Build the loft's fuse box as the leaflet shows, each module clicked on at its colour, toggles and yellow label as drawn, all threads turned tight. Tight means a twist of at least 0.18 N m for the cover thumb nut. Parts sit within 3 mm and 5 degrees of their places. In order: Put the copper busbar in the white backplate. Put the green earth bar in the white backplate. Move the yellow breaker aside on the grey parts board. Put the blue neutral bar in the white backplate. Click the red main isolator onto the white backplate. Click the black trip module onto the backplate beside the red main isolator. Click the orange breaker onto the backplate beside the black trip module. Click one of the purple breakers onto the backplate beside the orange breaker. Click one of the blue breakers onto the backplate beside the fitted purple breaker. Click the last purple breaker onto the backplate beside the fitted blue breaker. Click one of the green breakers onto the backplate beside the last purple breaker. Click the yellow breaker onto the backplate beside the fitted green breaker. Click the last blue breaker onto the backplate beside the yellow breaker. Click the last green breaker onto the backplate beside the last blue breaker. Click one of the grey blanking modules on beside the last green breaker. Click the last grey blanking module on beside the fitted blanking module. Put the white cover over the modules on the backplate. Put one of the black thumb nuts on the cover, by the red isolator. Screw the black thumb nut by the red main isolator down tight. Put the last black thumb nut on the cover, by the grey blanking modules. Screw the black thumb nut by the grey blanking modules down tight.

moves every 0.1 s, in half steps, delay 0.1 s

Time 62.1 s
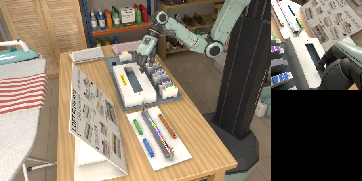C536 R507654518494600503435498424034t520519648i519593650m508552590r487548580e600642542

R499502614500530496500
R499502614500530496500
R499500612500530496500
R499500612500528498500
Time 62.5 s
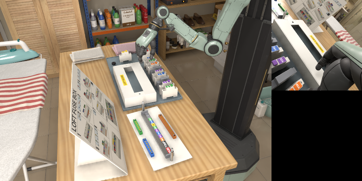C536 R508654542497600502419499441034t520519648i519593650m508552590r487548580e602642547

R497500614500528498500
R499500614500530498500
R499500612500530498500
R499500606500528498500
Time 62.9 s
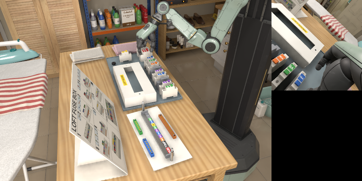C536 R508654564499600501410499457034t520519648i519593650m508552590r487548580e602642553

R500500586500522498500
R501500560500516498500
R499500530
hold
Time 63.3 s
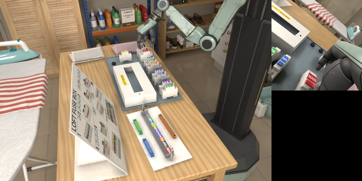C536 R508654583500600499404500473034t520519648i519593650m508552590r487548580e600641559

R500500502
hold
hold
R500502500
R500518498
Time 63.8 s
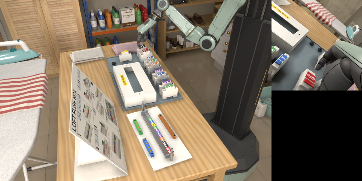C536 R508654584500600500404500473034t520519648i519593650m508552590r487548580e600640559

R500536498500502500500
R500538500
R500530500
R500518500
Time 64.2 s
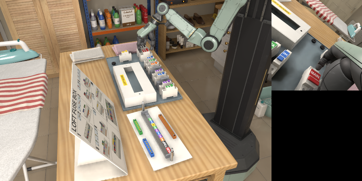C536 R508661584501600500403500474034t520519648i519593650m508552590r487548580e602641558

hold
hold
Rt500501500i500497499
Rt500505500i500493499
Rt500508501i500491500
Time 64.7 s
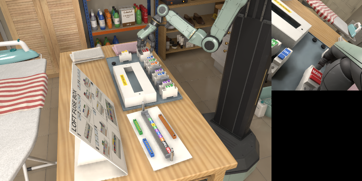C536 R508663583500600500403500474033t520519648i520591650m508552590r487548580e603642557

Rt500511500i500496500
Rt500501500i500501500
Rt500507498i501491498m500500498r500501498
Rt502519495i504477494m500500496r500500497
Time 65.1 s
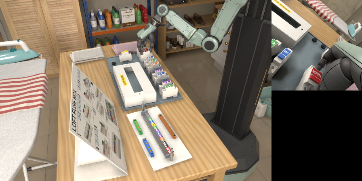C536 R508662584500600500403500474025t520525649i520587650m508552590r487548580e603642557

Rt503532490i506465489r500500496
Rt503532490m500500496r500500496
Rt503535489i505466488m500500496
Rm500500496r500500497
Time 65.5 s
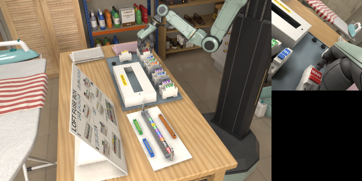C536 R508663584500600500403500474022t520527648i522584650m508552585r487548575e603642557

Rm500500496r500500497
Rt505534489m500500496r500501497
R500494500m500500496r500501497
R500470500
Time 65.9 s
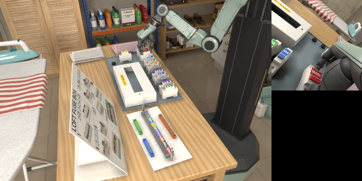C536 R508663584500600500403500474022t519527648i523584650m508552580r487549572e603642557

R500442498m500501497r500501497
R502418490
R503410476
R505430444500498500500t506534489m500501499r500502499
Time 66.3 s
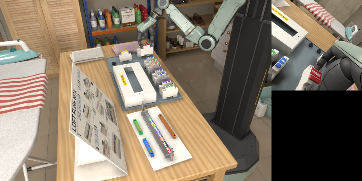C536 R508649582500600500403500474022t520527648i523584650m508553577r487550568e599640559

R508460412
R509484395
R509494391
R509500391498498500500
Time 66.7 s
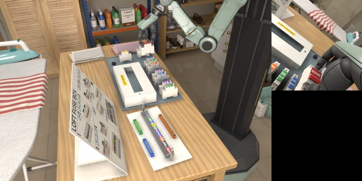C536 R510641563500600501403500474023t521527648i523584650m508554576r487552568e598640555

R509500393
R509500395498498500500
R509498393
R509498391498498500500
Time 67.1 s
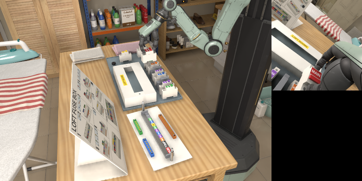C536 R511641539500600500404500473023t521527648i523584650m508554576r487552568e602642546

R509498393
R509498395500498500500
R509498395500496500500
R509498393
